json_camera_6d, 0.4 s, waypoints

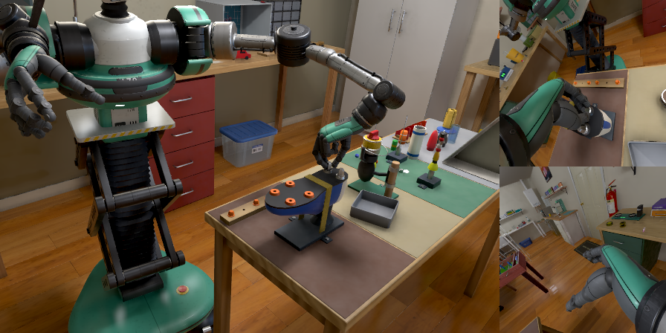R -264 -89 582, 78 63 4, -26 38 -89, 96, tips 15 -12 123, 21 106 124, 4 106 125, -13 107 122, -28 104 102. L 205 -12 997, -6 88 47, 98 14 -14, 8, tips 14 -34 124, 24 -55 126, 6 -58 126, -10 -43 57, -22 -42 52. Base. Camera 614, 5 -88 -46
{"right": {"position": [-0.264, -0.089, 0.582], "rotation": [0.574, -0.679, -0.457, -0.256, 0.381, -0.888], "gripper": 0.096, "thumb": [0.015, -0.012, 0.123], "index": [0.021, 0.106, 0.124], "middle": [0.004, 0.106, 0.125], "ring": [-0.013, 0.107, 0.122], "little": [-0.028, 0.104, 0.102]}, "left": {"position": [0.205, -0.012, 0.997], "rotation": [0.187, -0.451, 0.872, 0.980, 0.140, -0.138], "gripper": 0.008, "thumb": [0.014, -0.034, 0.124], "index": [0.024, -0.055, 0.126], "middle": [0.006, -0.058, 0.126], "ring": [-0.010, -0.043, 0.057], "little": [-0.022, -0.042, 0.052]}, "base": [0.000, 0.000, 0.000]}

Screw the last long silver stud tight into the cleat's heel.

{"right": {"position": [-0.264, -0.089, 0.583], "rotation": [0.574, -0.679, -0.457, -0.256, 0.381, -0.888], "gripper": 0.096, "thumb": [0.015, -0.012, 0.123], "index": [0.021, 0.106, 0.124], "middle": [0.004, 0.106, 0.125], "ring": [-0.013, 0.107, 0.122], "little": [-0.028, 0.104, 0.102]}, "left": {"position": [0.204, -0.012, 0.997], "rotation": [-0.149, -0.471, 0.869, 0.987, -0.018, 0.160], "gripper": 0.016, "thumb": [0.015, -0.029, 0.124], "index": [0.024, -0.062, 0.126], "middle": [0.006, -0.064, 0.126], "ring": [-0.010, -0.042, 0.059], "little": [-0.022, -0.042, 0.053]}, "base": [0.000, 0.000, 0.000]}
